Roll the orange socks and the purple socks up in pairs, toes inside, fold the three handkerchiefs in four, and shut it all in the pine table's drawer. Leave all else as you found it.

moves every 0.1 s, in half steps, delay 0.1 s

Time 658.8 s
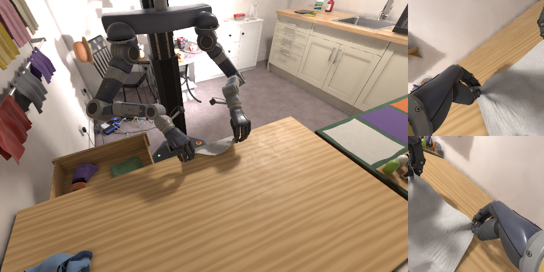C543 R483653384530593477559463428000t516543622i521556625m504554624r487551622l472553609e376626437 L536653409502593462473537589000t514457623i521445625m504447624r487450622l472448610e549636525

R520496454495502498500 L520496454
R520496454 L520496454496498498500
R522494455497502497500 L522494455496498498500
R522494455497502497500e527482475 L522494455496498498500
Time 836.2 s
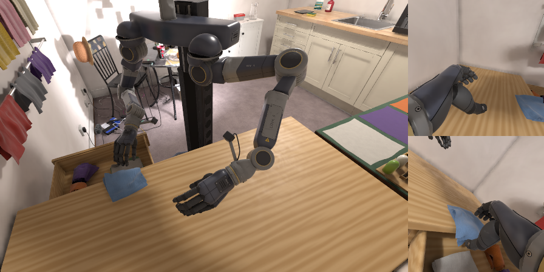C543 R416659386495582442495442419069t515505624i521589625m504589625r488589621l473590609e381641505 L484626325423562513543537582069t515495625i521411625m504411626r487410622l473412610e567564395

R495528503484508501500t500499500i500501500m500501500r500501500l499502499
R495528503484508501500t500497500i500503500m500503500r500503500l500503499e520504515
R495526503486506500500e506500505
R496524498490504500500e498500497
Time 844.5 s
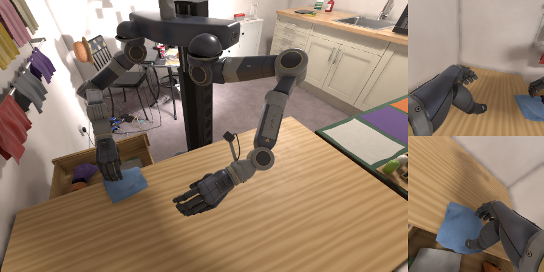C543 R411653369503599490535490407068t515505624i521588625m504589625r488589621l473589609e357615463 L484626325423562512543537582069t515495625i521411625m504411626r487410622l473412610e567564395

R494504487496466498500
R494506487496466498500
R494508487499466498500
R495508489499466498500
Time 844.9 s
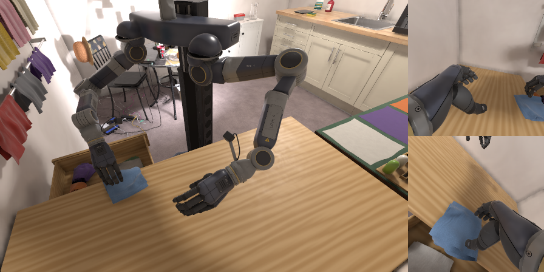C543 R410654365508599490557487419068t515505624i521588625m504589625r488589621l473589609e357613460 L484626325423562512543537582069t515495625i521411625m504411626r487410622l473412610e567564395

R497508492497466500500
R497508495496466498500e512496475
R497510495496466498500
R496508498497468500500
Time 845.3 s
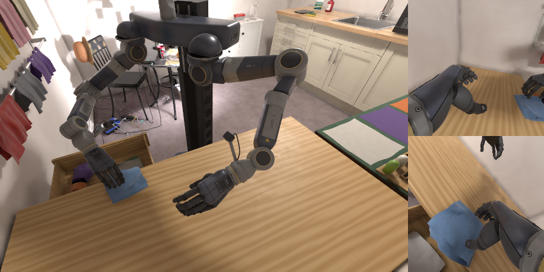C543 R409656363511599491576486437068t515505624i521588625m504589625r488589621l473589609e359612455 L484626325423562512543537582069t515495625i521411625m504411626r487410622l473412610e567564395

R498504501499480498500
R500500503500492500500
hold
hold
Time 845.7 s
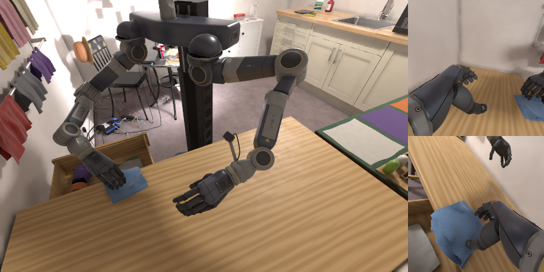C543 R409657362514599492585484450068t515505624i521588625m504589625r488589621l473589609e361612452 L484626325423562513543537582069t515495625i521411625m504411626r487410622l473412610e567564395

R498506501
R498514501
R500520503
R501520504
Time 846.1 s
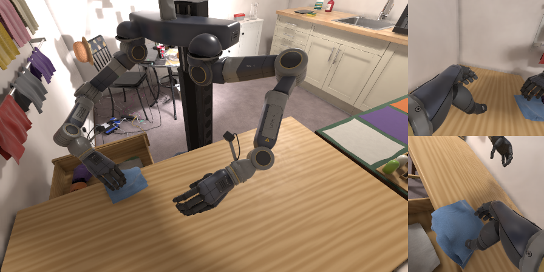C543 R409659362513599492585485450068t515505624i521588625m504589625r488589621l473589609e362613451 L484626325423562512543537582069t515495625i521411625m504411626r487410622l473412610e567564395

R501520504
R501518502
R502512499503500508500
R503510500508500514500
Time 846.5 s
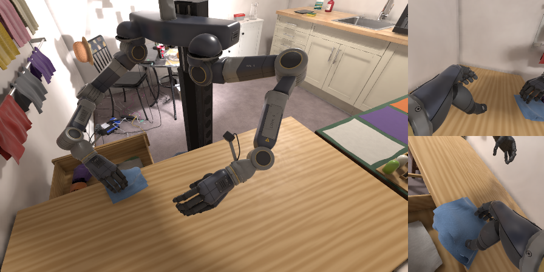C543 R409663362513599492585484450068t515505624i521588625m504589625r488589621l473589609e363615452 L484626325423562512543537582069t515495625i521411625m504411626r487410622l473412610e567564395

R503512500509500516500
R503512500509500516500
R505508497504504509500t500501500e503484480
R508506490501506502500
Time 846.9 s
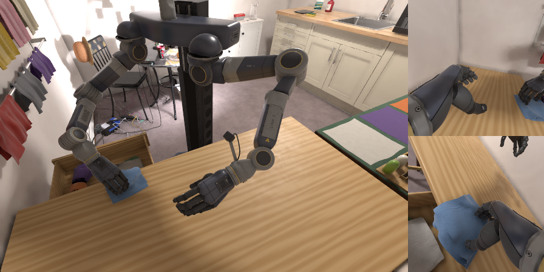C543 R409664362502600499586498449068t515505624i521588625m504589625r488589621l473589609e364610447 L484626325423562512543537582069t515495625i521411625m504411626r487410622l473412610e567564395

R510504486500508500500 L500498503
R510504483500508500500
R512504482499508498500t500503500
R513504481499508498500t500504501m499501501
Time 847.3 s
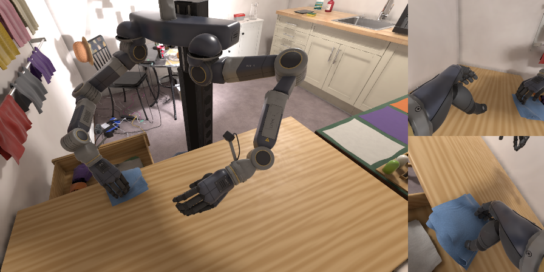C543 R411665358500600500583500444069t515503624i521588625m504588625r488589621l473589609e365609444 L484626325423562512543537582069t515495625i521411625m504411626r487410622l473412610e567564395

R515504482500508500500
R513504484500508500500t500505501
R511504485500508500500t500505500m500502501
R510504486499508498500t500505500
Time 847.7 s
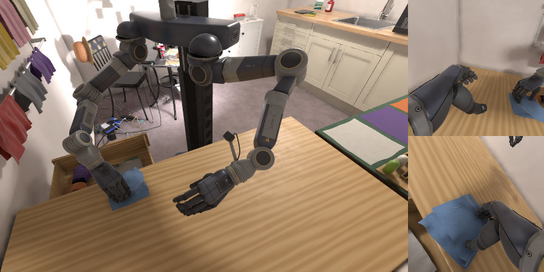C543 R414665354500600500580500440069t515504625i521588625m504587625r488589621l473589609e368608441 L484626325423562512543537582069t515495625i521411625m504411626r487410622l473412610e567564395

R510504490499508498500t500505500m500503501
R509504496500510500500
R507506500500518500500
R504506502500526500500m500503500e489496508
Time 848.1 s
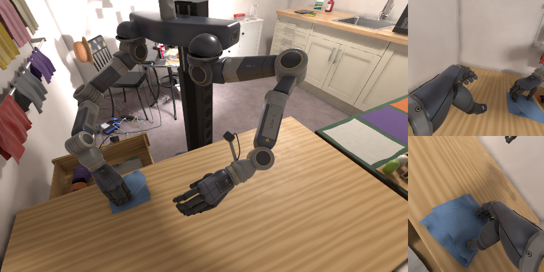C543 R416664351500600499576499435067t515506624i521588625m504588626r488589621l473589609e369608439 L484626325423562512543537582069t515495625i521411625m504411626r487410622l473412610e567564395

R503506505500532500500
R506504505500532500500t502502500
R506504505500532500500
R506504505500534500500t503501500
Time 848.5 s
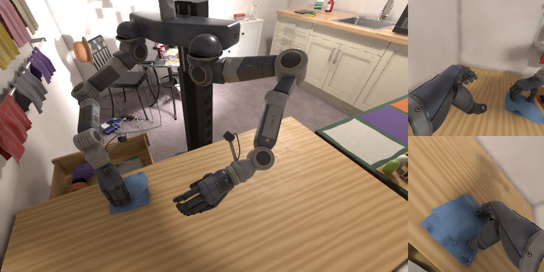C543 R417664351500600499560499420067t513507624i521588625m504590625r488589621l473589609e367607441 L484626325423562512543537582069t515495625i521411625m504411626r487410622l473412610e567564395

R507504507500534500500t503500500m500499500
R507506507500534500500
R507506507500534500500t503499500
R507504507502530499500m499498500e505500497
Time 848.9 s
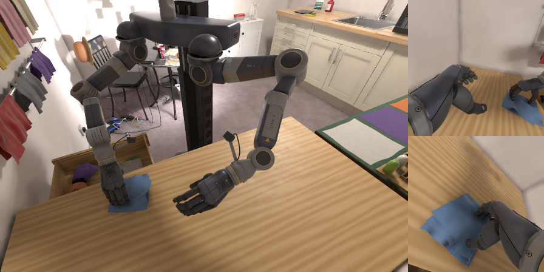C543 R419665352499600499539499408067t514507624i521588625m504590625r488589621l473589609e366606442 L484626325423562512543537582069t515495625i521411625m504411626r487410622l473412610e567564395

R506504505499520498500t503499500e504498495
Re502502499
R499504506500502500500m500498500
hold
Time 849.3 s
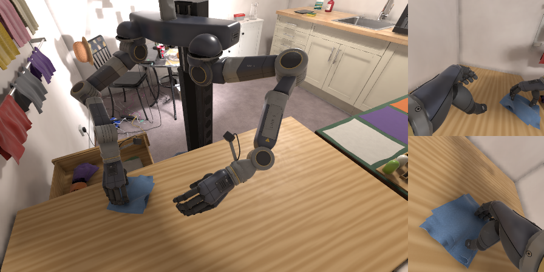C543 R420665352500600499525499403068t515506624i521588625m503589625r488589621l473589609e366606441 L484626325423562512543537582069t515495625i521411625m504411626r487410622l473412610e567564395

Rt502499501
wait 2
R503506505500514500500m501499500
R507506507500526500500t502498500m501500500
R510504508500532500500
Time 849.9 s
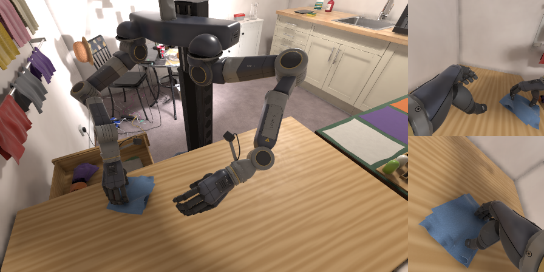C543 R420664352499600499521499402067t515506625i521588625m504588625r488589621l473589609e367606441 L484626325423562512543537582069t515495625i521411625m504411626r487410622l473412610e567564395

R507504507499534498500
R507504507499534498500
R507504507500534500500m499500500
R507504507498534501500e521504485
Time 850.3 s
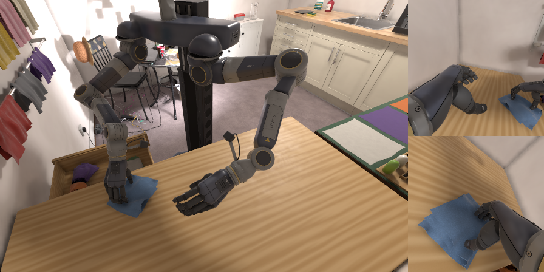C543 R421664353500600499497499400069t515504625i521588625m505588625r488589621l473589609e370609439 L484626325423562512543537582069t515495625i521411625m504411626r487410622l473412610e567564395

R507504510498534501500t502501500m499501500
R506504513500534500500
R505504514500534500500
R503504515498534501500
